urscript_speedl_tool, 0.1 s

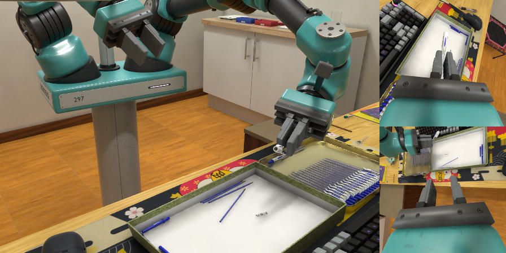R -77 131 675, 66 62 -43, -66 19 -73, 33. L 168 271 570, -55 44 -71, -82 -13 55, 8. Camera 404, 0 39 92, 100 0 0

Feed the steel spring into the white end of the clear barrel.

speedl(in_tool([0.092, -0.010, 0.216, 0.31, -0.11, -0.43]), a=5) # right
rq_move(164) # right
speedl(in_tool([0.041, 0.018, -0.069, -0.25, 0.62, -0.10]), a=5) # left
rq_move(241) # left
